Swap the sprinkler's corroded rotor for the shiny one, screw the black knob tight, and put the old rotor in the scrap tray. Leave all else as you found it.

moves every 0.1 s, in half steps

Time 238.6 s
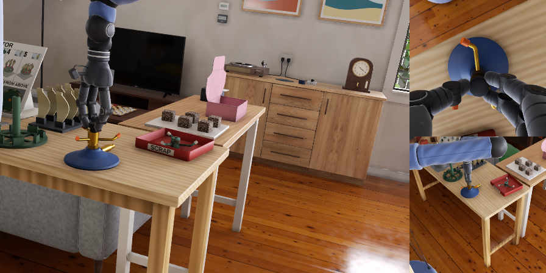C516 R433582538500600500430500572019t500478675i515519678m485519677e521456489

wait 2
Rt500521491i500483493m500483494
Rt500508497i500493498m500494498
Rt500499500i500501500m500501500
Rt500498500i500502500m500502500
Rt500498500i500503500m500503500
R499496496t500497500i500504500m500504500
R499488496t500488500i500514500m500513500
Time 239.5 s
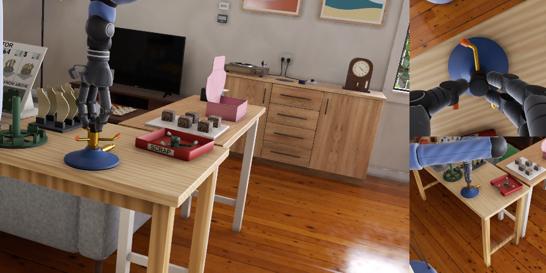C516 R433581538500600500431500572028t500473676i515524678m485524678e520456489

R499476496t500481500i500521499m500519500
R499464496t500485501i500516500
R500452498
R500434498
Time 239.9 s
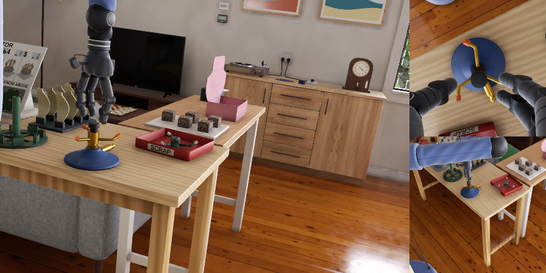C516 R433573538500600500431500572063t500456677i515542678m485541678e522455487

R499422496
R500424498m500501500
R500432498
R500448498e501482496
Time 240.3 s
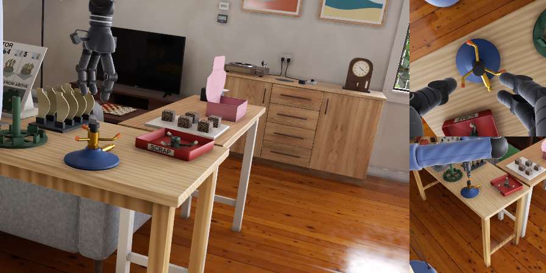C516 R433557538499600501431499572064t500456677i515542678m485542678e524453484

R498464498e498480500
R499482496e498486500
hold
hold
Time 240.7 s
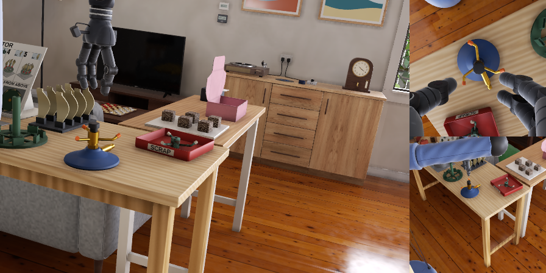C516 R433554538500600500431500572064t500456677i515542678m485542678e524449484

hold
hold
hold
hold
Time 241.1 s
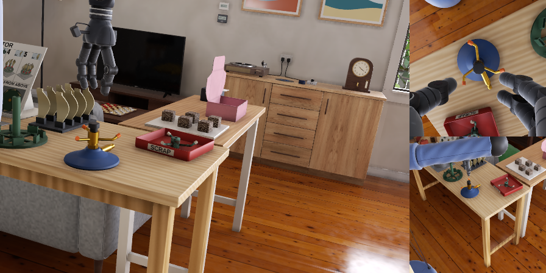C516 R433554538500600500431500572064t500456677i515542678m485542678e524450484

hold
hold
hold
hold
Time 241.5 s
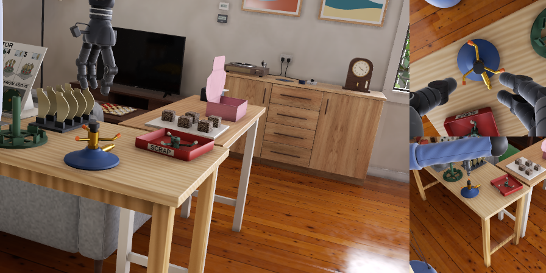C516 R433554538500600500431500572064t500456677i515542678m485542678e524450484

done
